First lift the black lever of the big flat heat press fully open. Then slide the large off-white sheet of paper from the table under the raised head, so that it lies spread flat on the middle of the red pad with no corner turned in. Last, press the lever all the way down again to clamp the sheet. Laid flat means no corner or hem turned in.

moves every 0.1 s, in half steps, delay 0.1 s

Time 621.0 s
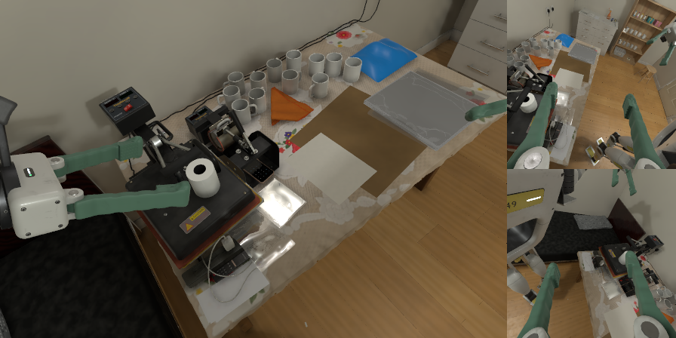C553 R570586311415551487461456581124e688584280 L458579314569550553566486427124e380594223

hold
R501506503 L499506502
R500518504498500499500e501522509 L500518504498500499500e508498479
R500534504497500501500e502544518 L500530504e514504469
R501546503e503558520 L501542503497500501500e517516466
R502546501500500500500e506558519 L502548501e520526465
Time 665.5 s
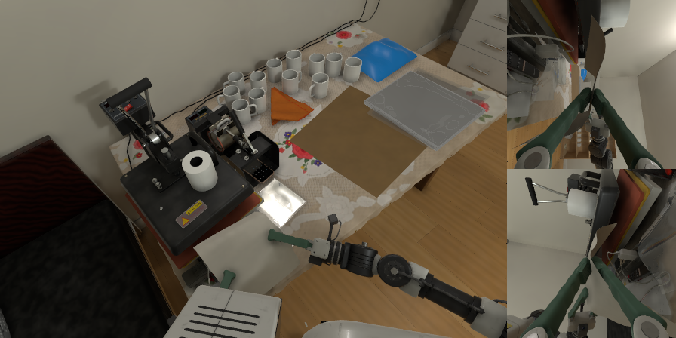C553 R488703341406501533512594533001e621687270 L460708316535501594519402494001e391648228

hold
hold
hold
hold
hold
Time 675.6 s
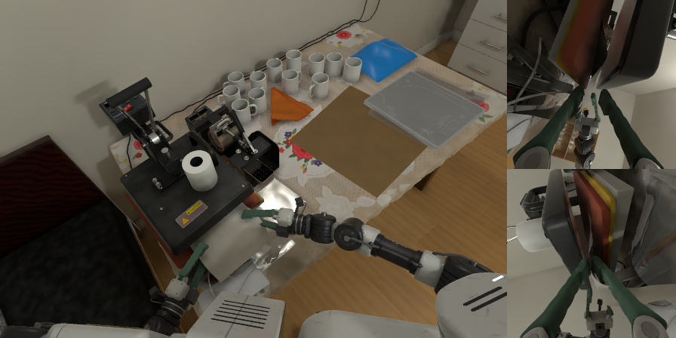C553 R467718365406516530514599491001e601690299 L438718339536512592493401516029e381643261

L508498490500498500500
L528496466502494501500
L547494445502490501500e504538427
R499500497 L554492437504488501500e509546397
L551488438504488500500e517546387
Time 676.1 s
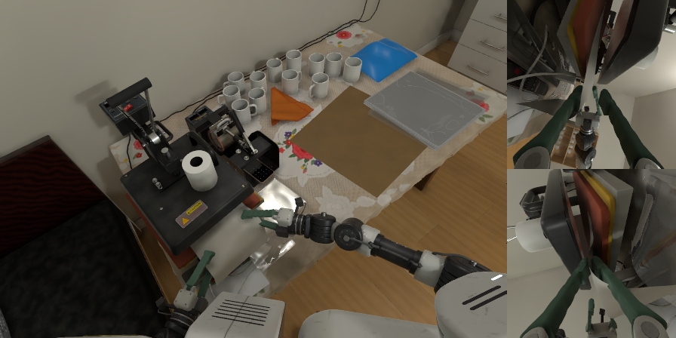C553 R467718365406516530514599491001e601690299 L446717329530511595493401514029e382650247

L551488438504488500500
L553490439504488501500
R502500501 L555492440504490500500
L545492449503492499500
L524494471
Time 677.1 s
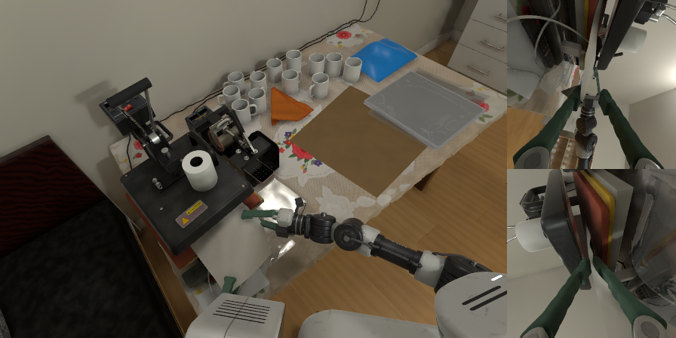C553 R467718365406516530514599491001e601690299 L461714312519508598492401510029e391662220

hold
hold
hold
hold
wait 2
L506500496500498500488
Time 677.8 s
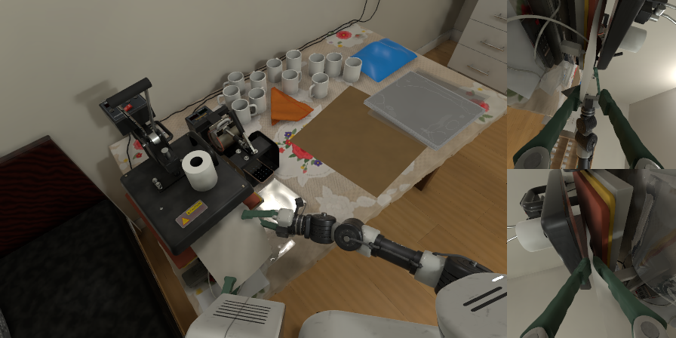C553 R467718365406516530514599491001e601690299 L461714312519508598492401510029e391662220

L511498489500498500470
hold
hold
hold
hold
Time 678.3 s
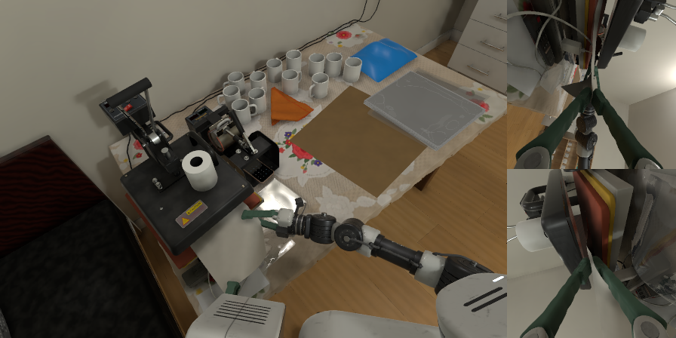C553 R467718365406516530514599491001e601690299 L462714311518508598492401510001e392663218

hold
hold
hold
hold
R500500500500500500529
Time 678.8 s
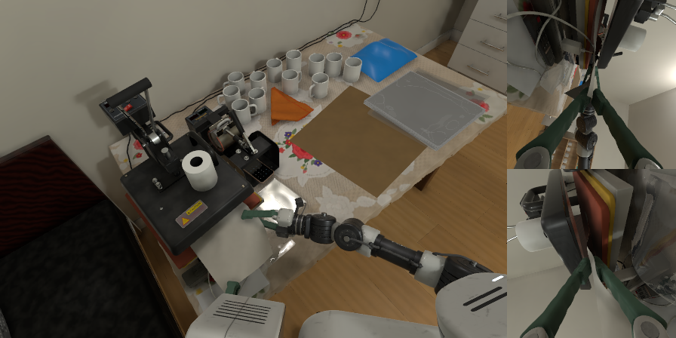C553 R467718365406516530514599491001e601690299 L462714311518508598492401510001e392663219

hold
hold
hold
hold
hold
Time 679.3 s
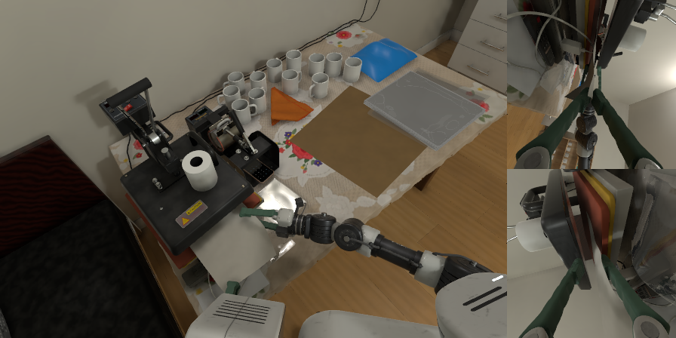C553 R467718365406516530514599491031e601690299 L462714311518508598492401510001e392663218

R511498487500502500500
R533494463501504503500
R551492445500504504500
R556490438500506504500
R553488439500506504500
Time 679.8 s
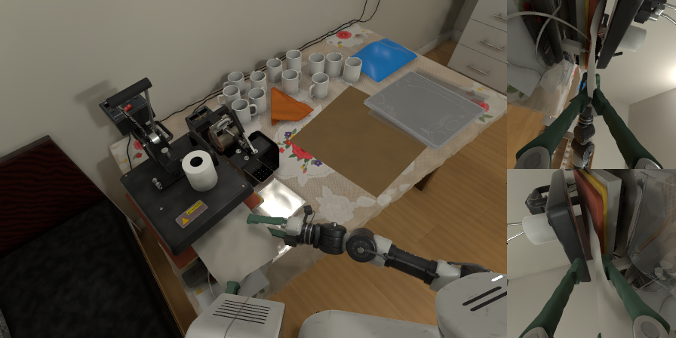C553 R476716355407514534512599491031e615698293 L462714311518508598492401510001e392663219

R551490440500504504500
R551490440500504504500
R553490439500506504500
R542492452500504504500e549518467
R519496477
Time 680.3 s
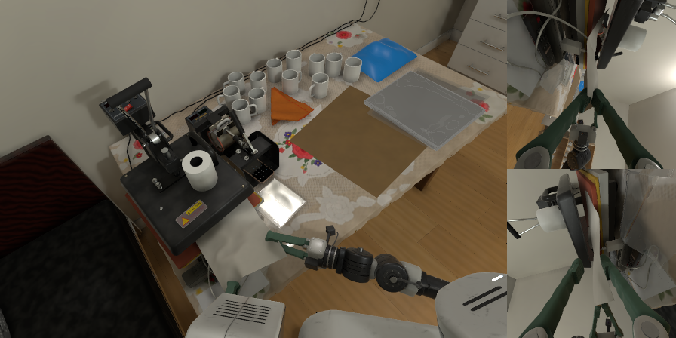C553 R489714340408511538508599490031e632706282 L462714311518508598492401510001e392663219

hold
hold
hold
hold
hold
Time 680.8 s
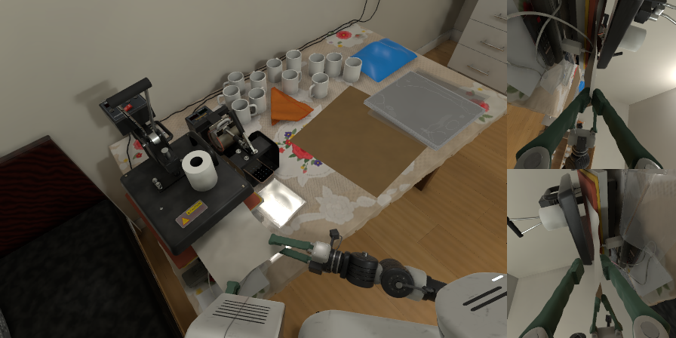C553 R489713339408511538508599491031e633706282 L462714311518508598492401510001e392663218

L500500500
hold
hold
hold
hold
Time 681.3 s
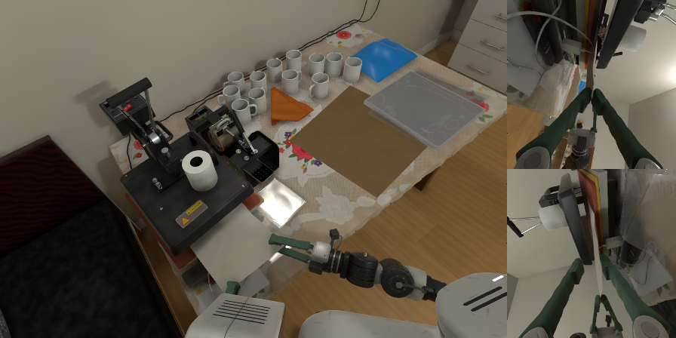C553 R489713339408511538508599491031e633706282 L462714311518508598492401510001e392663218

hold
hold
hold
hold
hold
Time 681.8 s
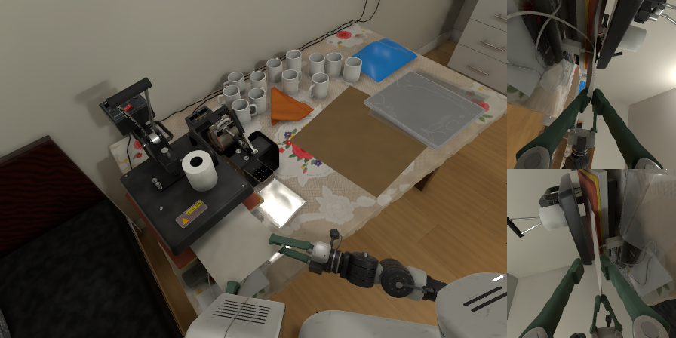C553 R489713339408511538508599491031e633706282 L462714311518508598492401510001e392663218

hold
hold
hold
hold
hold
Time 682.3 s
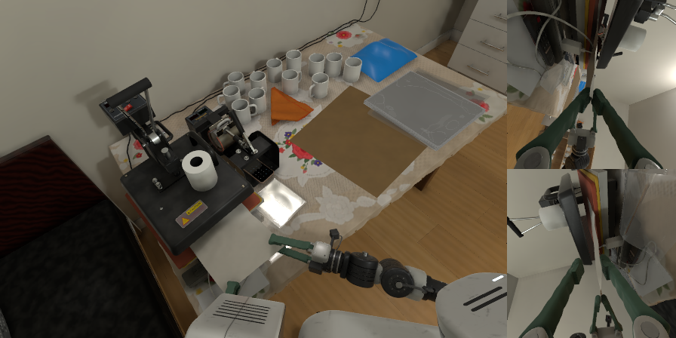C553 R489713339408511538508599491031e633706282 L462714311518508598492401510001e392663218

hold
hold
hold
hold
hold
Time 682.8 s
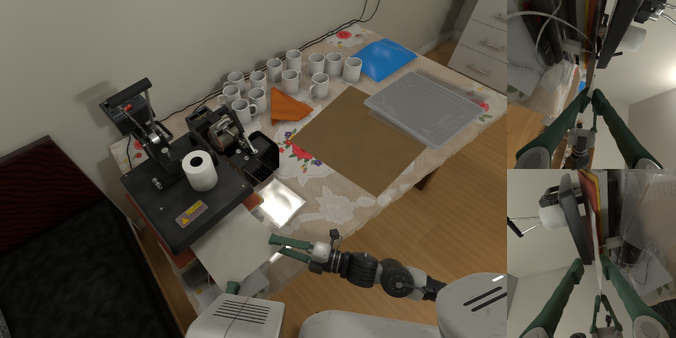C553 R489713339408511538508599491031e633706282 L462714311518508598492401510001e392663218

hold
hold
hold
hold
hold
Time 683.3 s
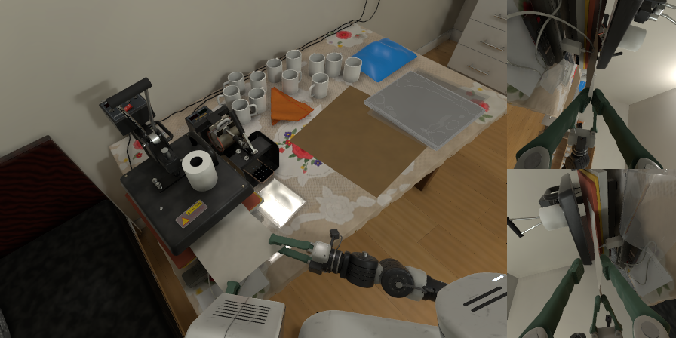C553 R489713339408511538508599491031e633706282 L462714311518508598492401510001e392663218

hold
hold
R509502488500500500488
R514502480500500500470
R511502483
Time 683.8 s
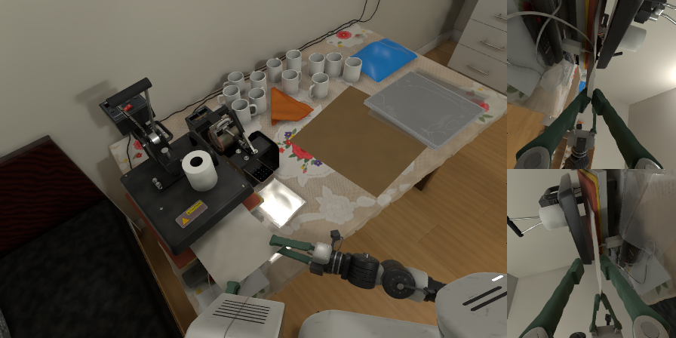C553 R491714337408511538508599490023e634707281 L462714311518508598492401510001e392663218

hold
hold
hold
hold
hold
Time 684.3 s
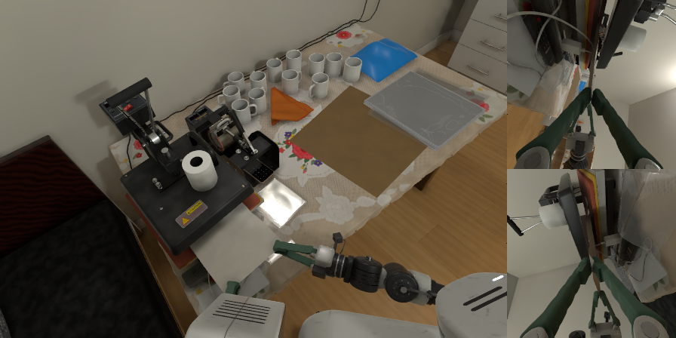C553 R491714336408511538507599491001e635707280 L462714311518508598492401510001e392663218

hold
hold
R500500500
Re505492510
Re509480527
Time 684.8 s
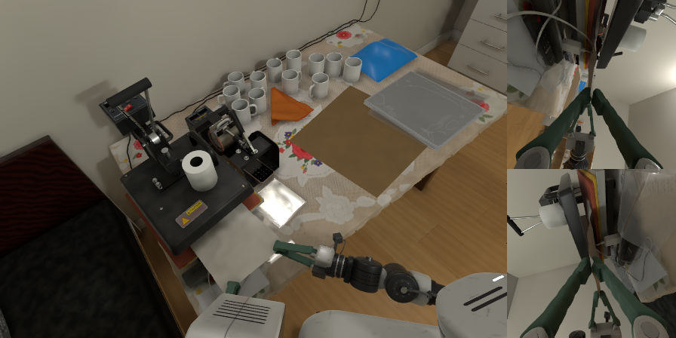C553 R491714336408511538508599490001e635707281 L462714311518508598492401510001e392663218

Re511470538
Re510464540
Re508462540
Re506462541
Re502462539
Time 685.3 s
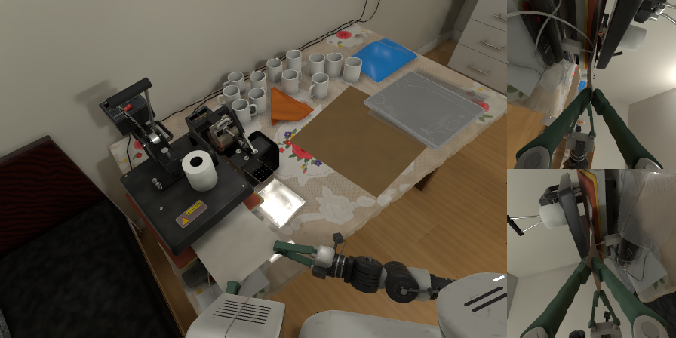C553 R491714336408511538507599491001e638698291 L462714311518508598492401510001e392663218

R497500503e499464536 L497500503
R489500513e487474527 L489502513
R480504524498498499500 L479504522
R469504535 L471504532500498500500
R467502541499498497500 L467502537498496499500
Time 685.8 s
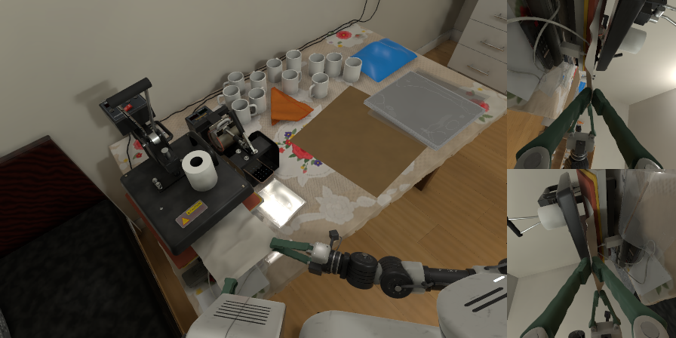C553 R487714341408511537507599490001e633692298 L458714315518508598492401509001e390662222

R465504540499496497500 L467504537498496499500
R465504540 L468504535498496499500
R467504541 L465504536
R467504541499498497500 L465504536
R467504541 L467504537498498499500
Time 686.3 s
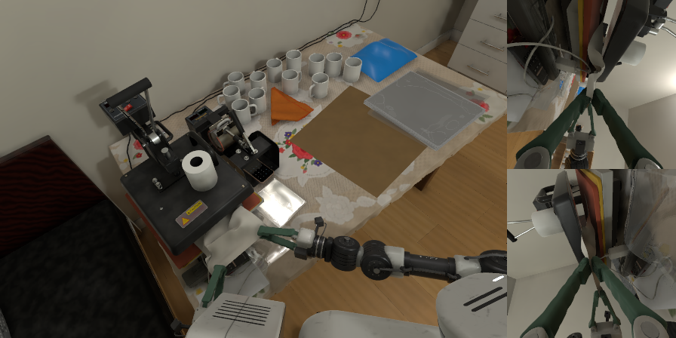C553 R478715351407512534509599489001e621689302 L450715325516509598491401510001e387659230

R467504541 L467504537
R468504539498502499500 L464504538498498499500
R468504539 L465504536e490486539
R470506540499502497500 L465506536498498499500
R471508538497502497500 L468508535497498497500
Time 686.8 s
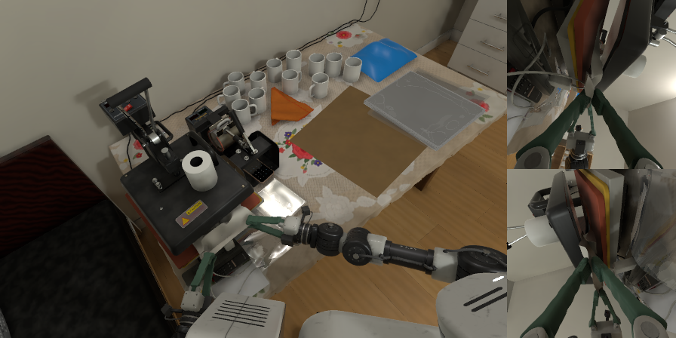C553 R469716361407513534510599489001e608686303 L441716335516509598490401511001e384655240

R474510535497502497500 L470510529495498496500
R477510532498502495500 L473510526
R482510530496502494500 L474512524496498499500
R486510527 L476510523496498499500
R487508523497502497500 L480508520496498499500
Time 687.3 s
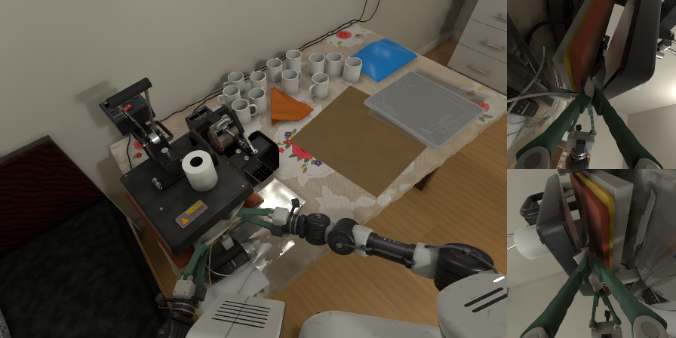C553 R462718368407517533512598485001e596682303 L435719342516512598487402514001e383652246

R491506518 L484506515496498499500
R496504511
R502504507
hold
hold
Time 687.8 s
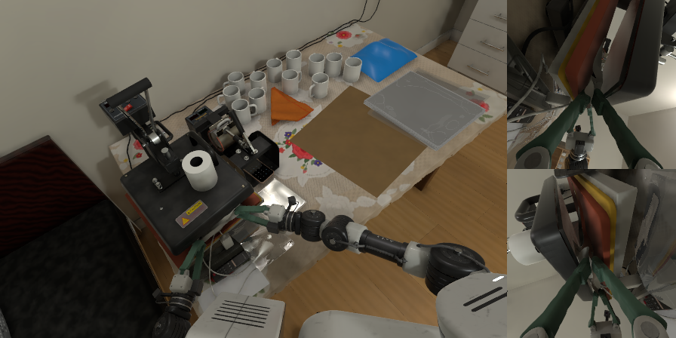C553 R461719370407518533513598484001e593681303 L433719345516513598486402515001e382651248

hold
hold
R510500497 L504502491
R514498490502500501500 L508500484501500503500
R518496486503500503500 L514498480503500503500
R520496482505502504500 L517498477503498503500
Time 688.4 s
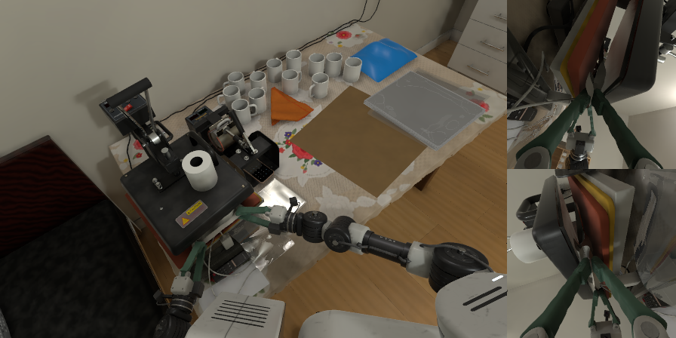C553 R463719369407517533513598485001e597682303 L434719343516512598487402514001e383652246

R522498481 L518498475503498503500
R523496479505500504500e538510502 L520496476503500503500
R523496479505500504500 L520496476505500504500
R523496479505500504500 L521498474505500504500
R523498479505500504500 L520496476505500504500
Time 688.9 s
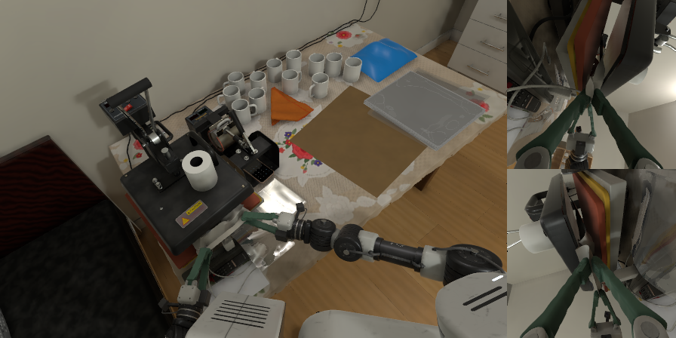C553 R468718363407513535510599489001e606685303 L440718337514509599490401511001e385657239

R519498484 L516496480
R512500492 L509498488
L502500494
hold
hold
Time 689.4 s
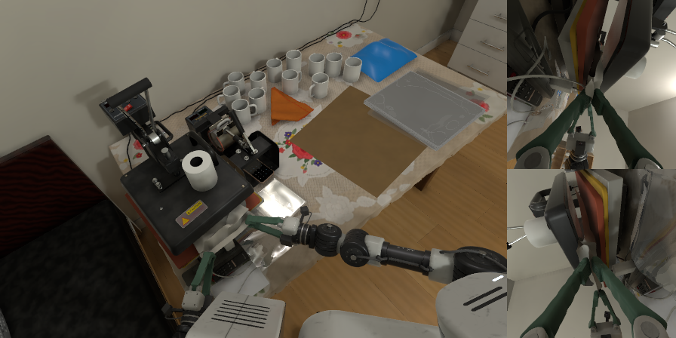C553 R470717360407511535508599490001e609687303 L442717334514508599491401509001e385658237

hold
hold
hold
R512500490 L509500486
R523498479 L521498474
R533496470 L529494464
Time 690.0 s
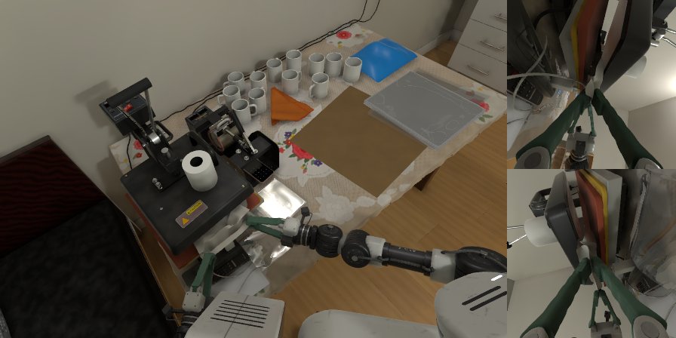C553 R472717358407511535508599490001e612687302 L444717332515508599491401510001e386659235

R537494465 L532492461
R538492463 L532492461
R535490464 L532490461
R535488464 L533488459
R537486465 L533486459499500497500
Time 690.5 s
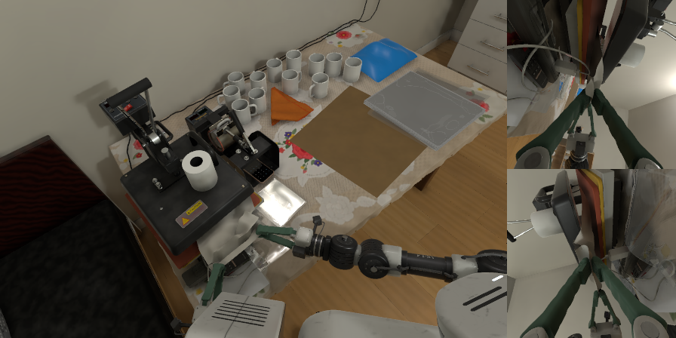C553 R480714348407511535508599490001e625690301 L452715322514508599491401510001e389661227

R534486468498500499500 L528486466
R526490476 L523488472
R516494487e520492503 L513492483e502500494
Re511492506
hold
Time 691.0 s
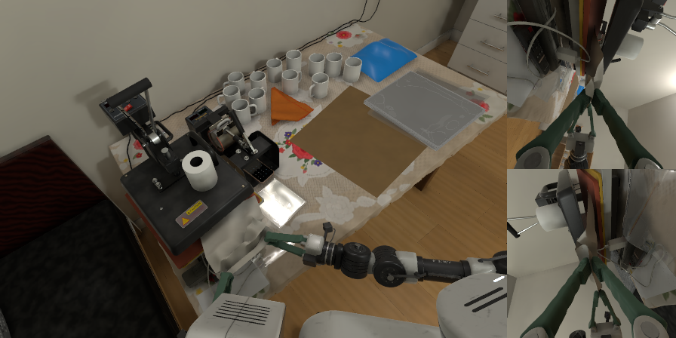C553 R485712343407512535509599490001e631689301 L457712317514509599490401510001e390662223

hold
hold
L501500496
R504500501
hold
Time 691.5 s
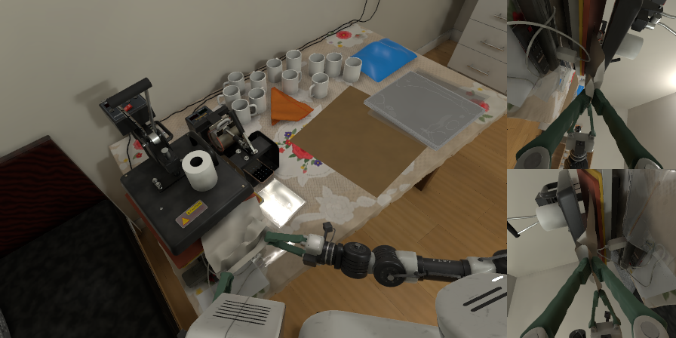C553 R485712343407512535509599490001e631689301 L457712317515509599490401510001e390662223

R503500503500494500500 L505500493500494500500
R503500508500484500500 L515500489500484500500
R504500512500474500500 L527500485500474500500
R505498515500470500500 L534500485500470500500
R505498515501470498500 L534498485500470500500
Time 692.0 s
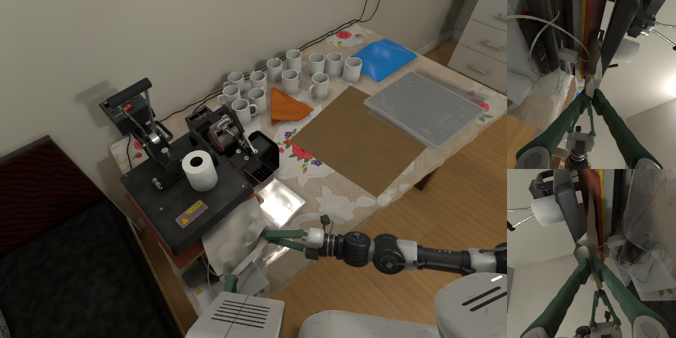C553 R485712345403512519510599491001e631683305 L462712314499509600489401508001e403676208

R504500512501472498500 L531500486500472500500
R503502508500478500500 L523500490500478500500
R504500506
L503498497
hold
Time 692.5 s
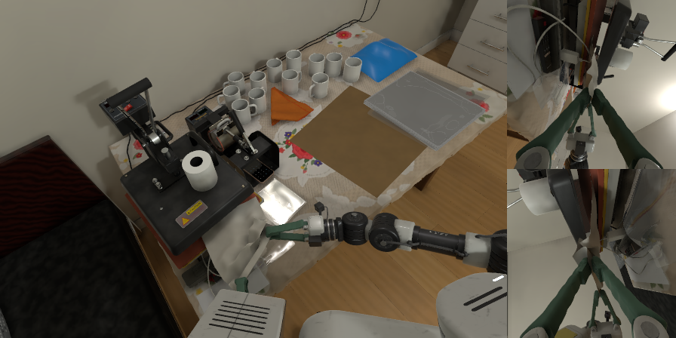C553 R486712346401512504511599493001e628678309 L467712313484509598488401507001e421687198

hold
hold
hold
hold
R504500501500500500540
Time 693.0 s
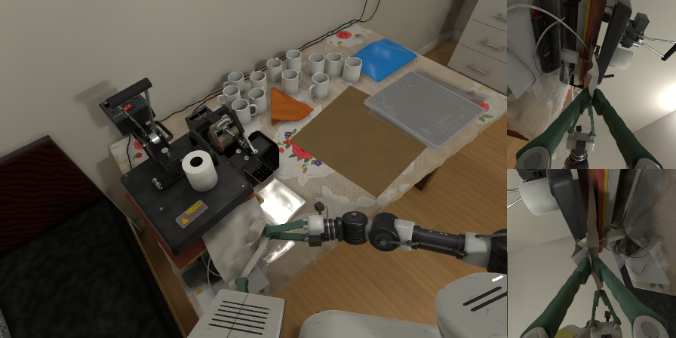C553 R485712346401512504512599493001e628678309 L467712313484509598488401507001e420687198

R504500501500500500540
R503500503500500500540
R503500503501500498540
R501500498500500500540
R499500497500500500528
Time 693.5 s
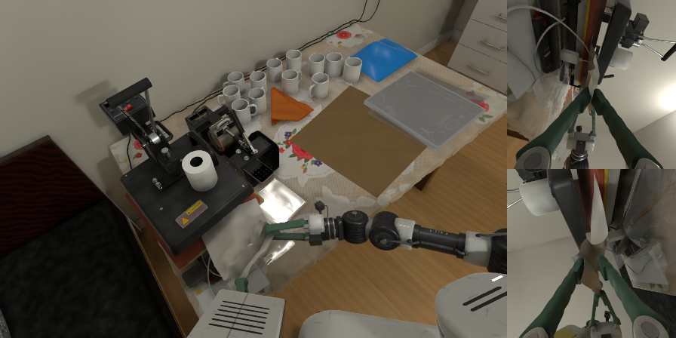C553 R486712347401512504512599493036e628678309 L467712312484509598488401507001e420687198

hold
R500500500
R508504514498502499520
R522508538495508496500
R522512555496510494519
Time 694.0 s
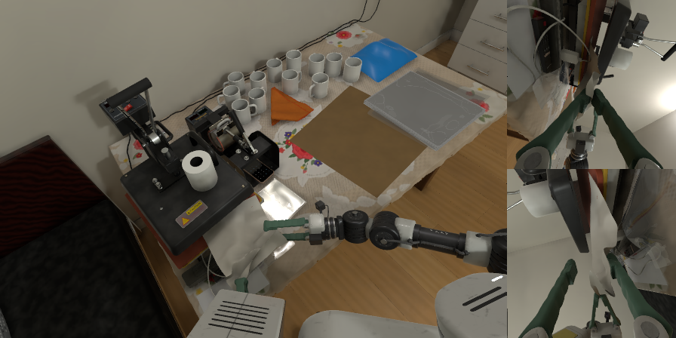C553 R488713350401513506513599491070e629678309 L467712312484509598488401507001e420687198

R507514560497510492500
R485516556497510490500
R471516553499512487500
R462516543499510487495
R458512531500508489500
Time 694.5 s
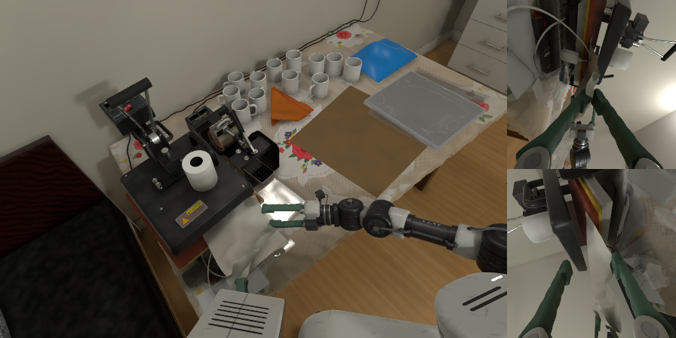C553 R484717364404523514521597487076e619674311 L467712312484509598488401507001e421687198

R456512520499508491490
R454510508499506491500
R463506501500504494500
hold
R498500499500502500500
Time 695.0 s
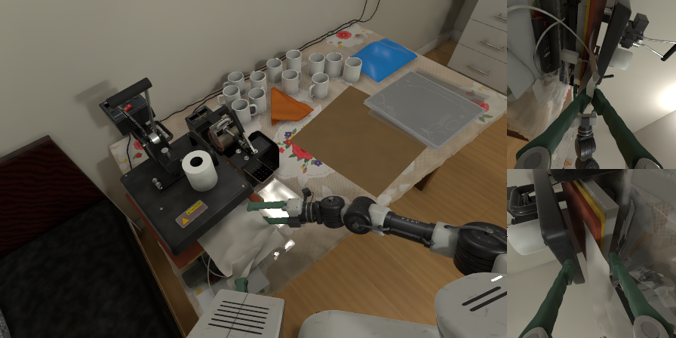C553 R475719367406528518526596486066e608673311 L467712312484509598488401507001e421687198

hold
hold
hold
hold
R500500500
R498502499500502504482
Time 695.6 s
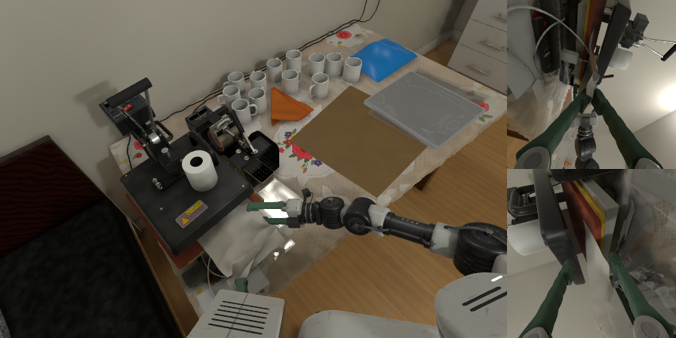C553 R475719367406528519526596486066e609673311 L467712312484509598488401507001e420687198

R495506496504504512500
R492508493506506519464
R492510493507508522500
R493508495506508519500
R497504497
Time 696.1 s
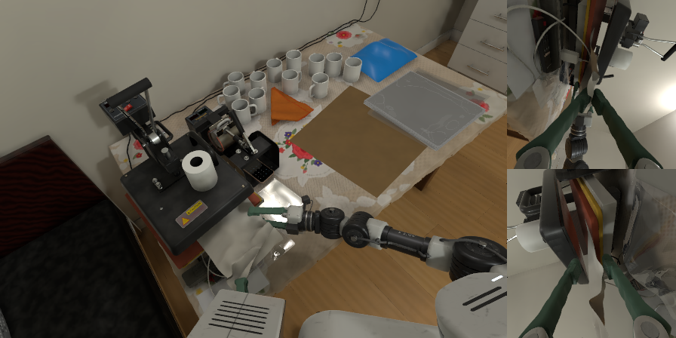C553 R473721366404513525510599489030e607683305 L467712312484509598488401507001e420687198

hold
R500500500
R500502500500500500470
hold
hold
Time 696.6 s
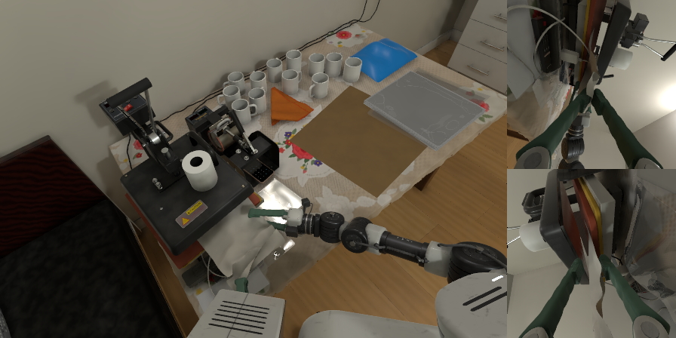C553 R473721366404512525509599489030e607684304 L467712312484509598488401507001e421687198

hold
hold
hold
hold
hold
